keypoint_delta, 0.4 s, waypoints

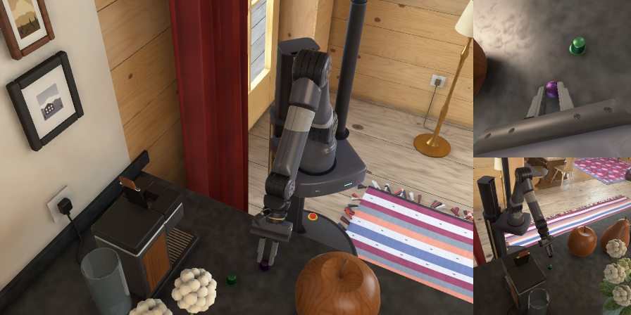R 71 1146 808, -18 83 -53, -94 0 33, 23. Camera 1177, -1 68 74, 100 1 0

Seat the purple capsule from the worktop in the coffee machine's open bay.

R489440504495500501504500499
